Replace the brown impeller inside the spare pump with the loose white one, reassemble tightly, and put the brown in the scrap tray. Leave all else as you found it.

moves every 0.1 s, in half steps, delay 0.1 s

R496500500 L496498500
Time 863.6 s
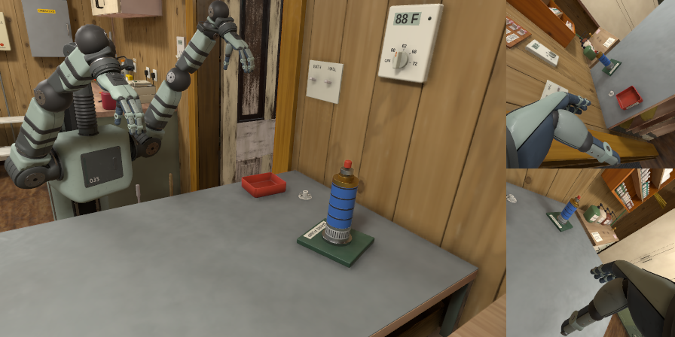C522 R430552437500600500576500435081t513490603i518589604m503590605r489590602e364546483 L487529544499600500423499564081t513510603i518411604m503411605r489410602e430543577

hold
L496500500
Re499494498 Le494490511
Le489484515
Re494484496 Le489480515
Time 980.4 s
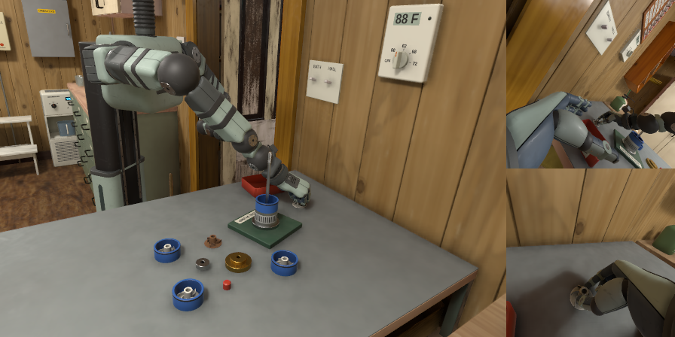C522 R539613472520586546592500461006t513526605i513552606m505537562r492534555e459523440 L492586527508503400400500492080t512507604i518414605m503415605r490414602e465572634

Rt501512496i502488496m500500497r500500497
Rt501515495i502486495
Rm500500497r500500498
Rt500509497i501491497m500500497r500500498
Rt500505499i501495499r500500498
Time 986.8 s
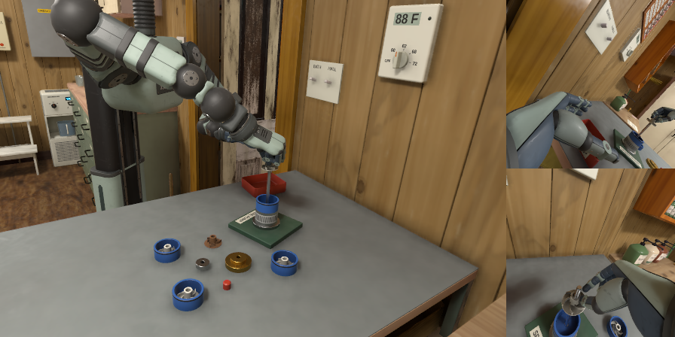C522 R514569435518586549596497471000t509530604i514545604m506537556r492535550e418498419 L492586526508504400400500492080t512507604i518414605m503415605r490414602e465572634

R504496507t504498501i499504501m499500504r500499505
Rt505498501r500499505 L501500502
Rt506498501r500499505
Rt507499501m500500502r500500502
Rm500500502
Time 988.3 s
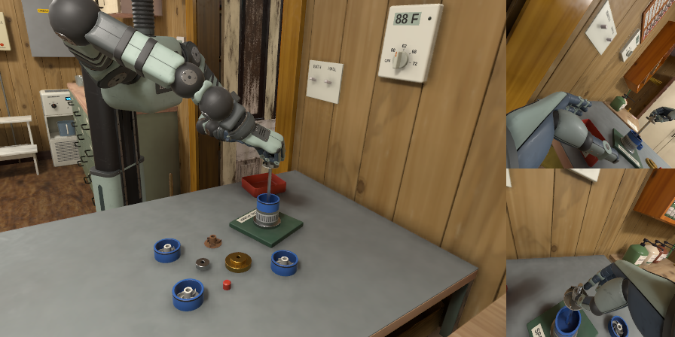C522 R514569437518585549596496471007t516525604i513552605m505537563r492534555e418497419 L492586526508504400400500492080t512507604i518414605m503415605r490414602e465572634

R496500511t500503499
R498500510
R498500507t497504499i500498499m500500499
Rt497507498i500493498m500500497r500500498
Rt498508498i501493498
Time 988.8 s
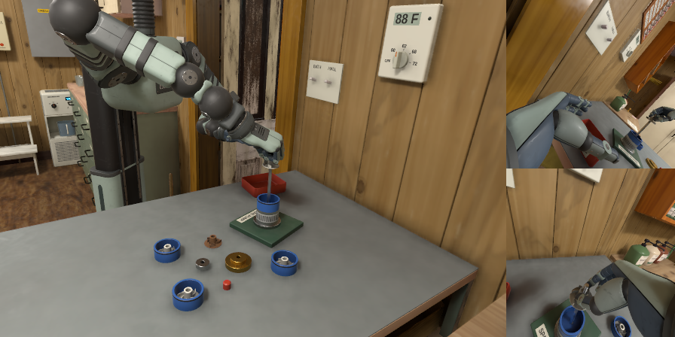C522 R513570439518585549596496471005t515527604i513551605m505537562r492534555e418497419 L492586526508503400400500492080t512507604i518414605m503415605r490414602e465572634

Ri501493498m500500497r500500497
Rt501507498m500500497
Rr500500498
Rm500500497r500500498
hold
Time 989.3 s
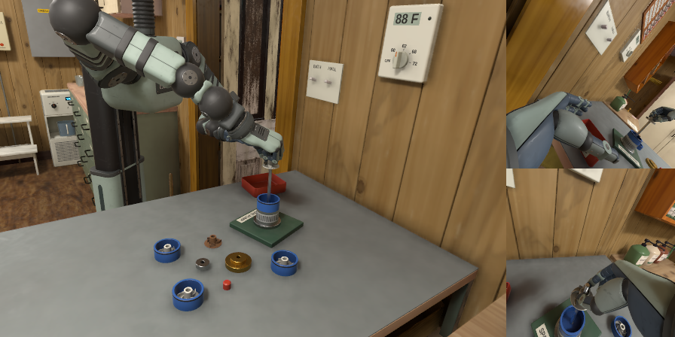C522 R513570439518585549596496471004t514528604i513551605m505537557r492534551e418497419 L492586526508503400400500492080t512507604i518414605m503415605r490414602e465572634

Rm500500498r500500498
Rm500500498r500500498
R497498500
Rt501507498m500500498r500501498
hold
hold
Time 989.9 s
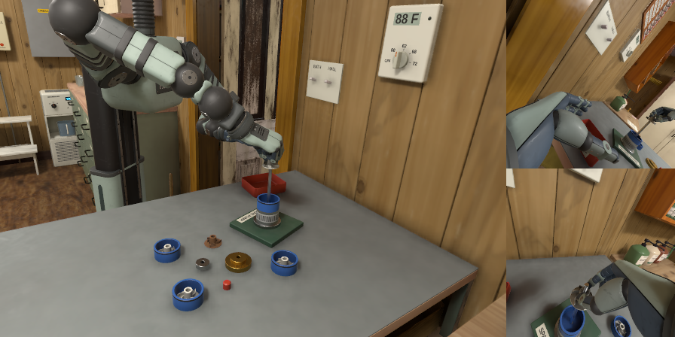C522 R513570439518585549596496471004t515528604i513551605m505537554r492535548e417497419 L492586526508503400400500492080t512507604i518414605m503415605r490414602e465572634

R497512503
R497530503i501494498m500501499r500501499
R498546501
R498554501
R498556501
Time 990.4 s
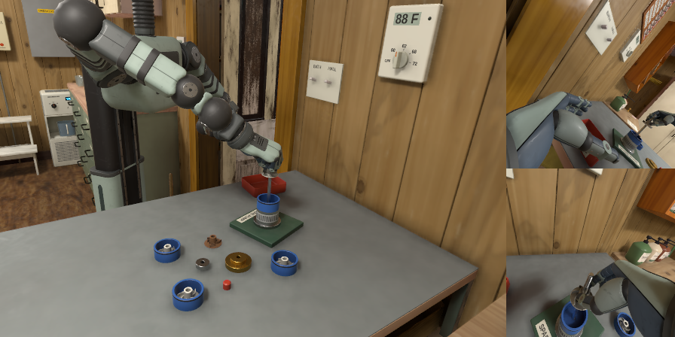C522 R513579439518586549596496471005t515528604i513551605m505538553r492536547e420501418 L492586526508504400400500492080t512507604i518414605m503415605r490414602e465572634

R498558501
R497558500
R497556500
R498548501
R498540501
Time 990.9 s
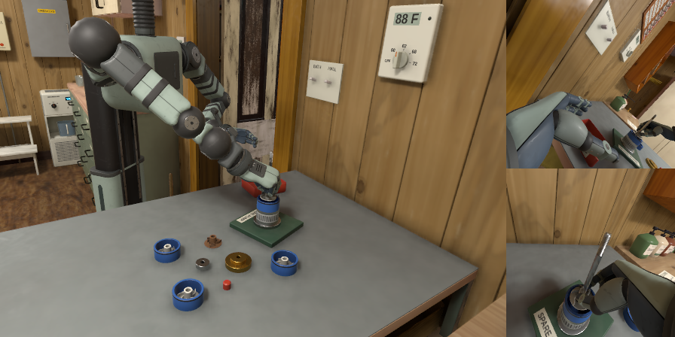C522 R513595439518586549596497471005t515528604i513551605m505538553r492536547e426509418 L492586526508503400400500492080t512507604i518414605m503415605r490414602e465572634

R497528503
R498514501
R498504501
hold
hold
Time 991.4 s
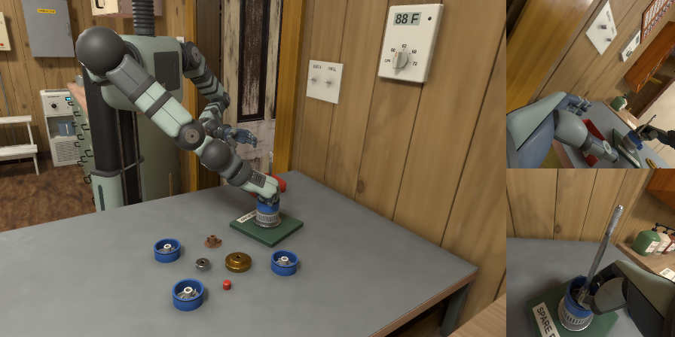C522 R513598439518586549596496471005t515528604i513551605m505538553r492536547e428512418 L492586526508503400400500492080t512507604i518414605m503415605r490414602e465572634

hold
Rt500504499i500497499
R497500503t499500500i500501500
Rt500499500
R497496500
R497482500t500499500i500501500
R496466498500502500500t500499500i500502500
R484454482500508500500t500495500i500505500
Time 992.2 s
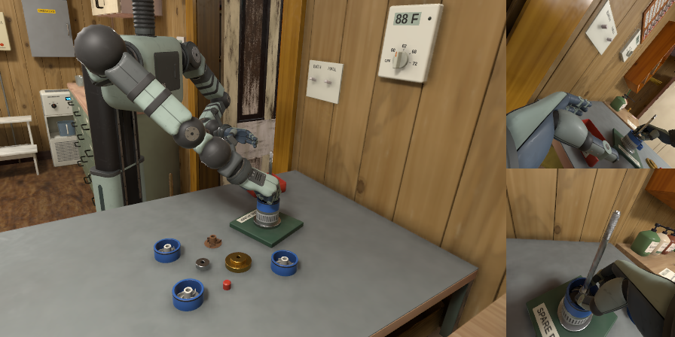C522 R513594438518586549596496471007t515526604i513553605m505538553r492536547e426509418 L492586526508503400400500492080t512507604i518414605m503415605r490414602e465572634

R472452461500516500500t499491500i500509500m500501503r500499504
R458470436498522501500t498488501i499512501m500498506
R446490417500526503500t498487501i500513501m500499505r500499505e429506482
R441508408501526502500t499487500i500512500m500500505r500499505
R444518408501526502500t499488500i500511500m500500504r500499504
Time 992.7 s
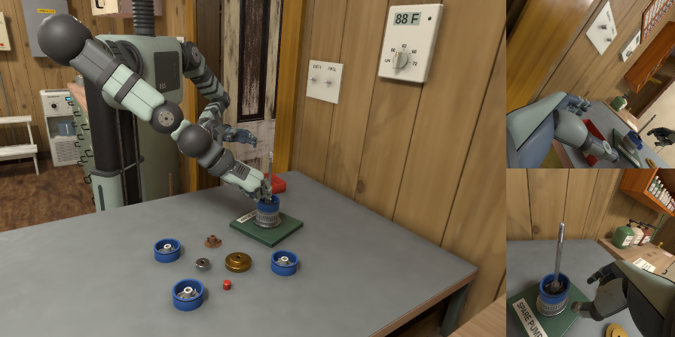C522 R502589421527586544588497453031t513510605i513570606m505537559r492534553e409508414 L492586526508503400400500492080t512507604i518414605m503415605r490414602e465572634

R444526411498528501500t499488500i500511500
R445528412498528501500t500488500i500511500m500499502r500500501
R444530414498526501500t500491499i500508499
R444530414500526503500
R444530414500528503500
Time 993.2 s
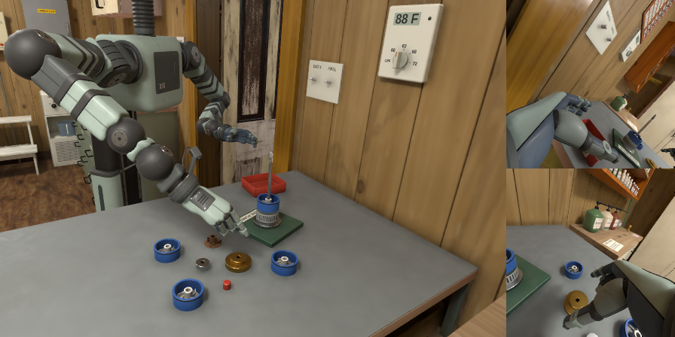C522 R488597396535586537574499433053t513494604i513583606m505536562r492534555e397515412 L492586526508503400400500492080t512507604i518414605m503415605r490414602e465572634

R447530414498526501500
R448528416498526501500
R449526423500524500500i500504499
R460518439500520500500
R472512458500514500500
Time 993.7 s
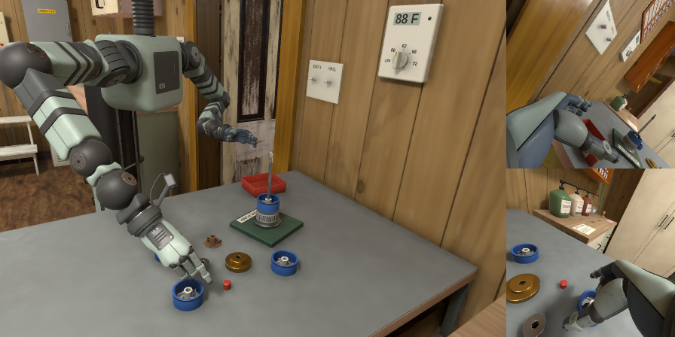C522 R475605375542586528557500418055t513493604i513584605m505536562r492534555e393520412 L492586526508504400400500492080t512507604i518414605m503415605r490414602e465572634

R486502481498508501500
hold
R498496501
hold
hold
hold
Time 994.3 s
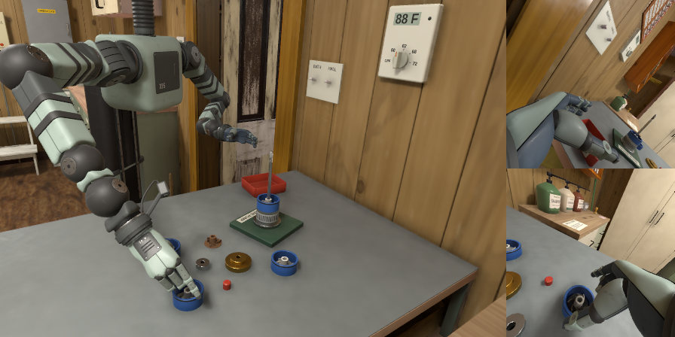C522 R473605372542587527554500416055t513493604i513585605m505536562r492534555e394520412 L492586526508504400400500492080t512507604i518414605m503415605r490414602e465572634

Rt500499500i501501500m500500504
Rt500498500i503502500m499503519
Rt500497500i506503500m499521536
Ri506503499m500542535
Rt500498499m501548521
Rm501531506
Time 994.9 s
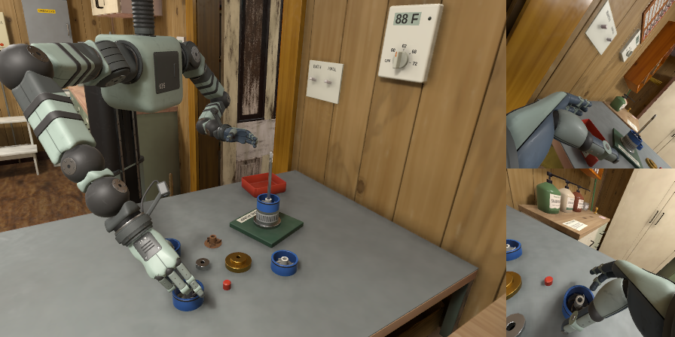C522 R473605372542587527554500416079t513490603i519588604m505574605r492534555e394520412 L492586526508504400400500492080t512507604i518414605m503415605r490414602e465572634

Rt500499500m501516501
Rm500506500
hold
hold
R498510504t500502501i500494502m500499500
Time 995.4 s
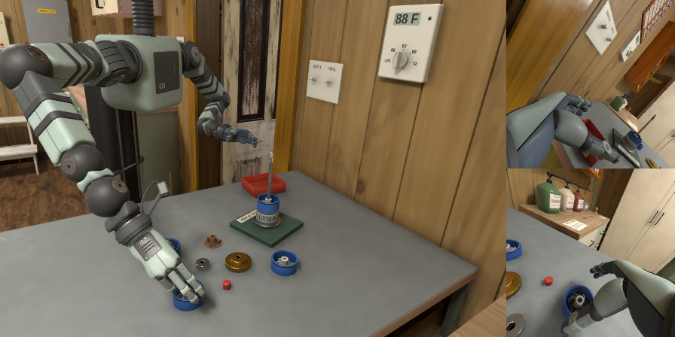C522 R473605372542587527554500416081t513489603i520589604m505590605r492534555e394520412 L492586526508504400400500492080t512507604i518414605m503415605r490414602e465572634

R498524504t500505501i500491501m500495500
R498530504t500508501i500488501m500492500
R498528504t500510501i500489500m500490500
R500522503t500510501i500490500m500489500
R498518504i500496500m500489500
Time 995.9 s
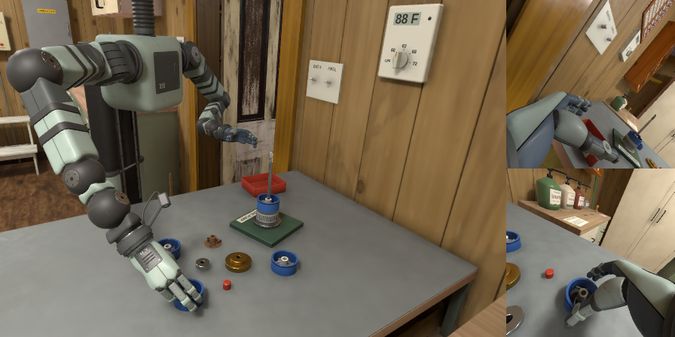C522 R473612372542587527554500416063t513500606i520573605m505578605r492534555e399523412 L492586526508504400400500492080t512507604i518414605m503415605r490414602e465572634

R497510503t500504499i500496500m500495500
Rt500504498i500501500m500495500
Rt500496499i500500499m500499500
Rt500502501i500497500m500497500r500500499
Rt500510501i499493500m500494499r500500497
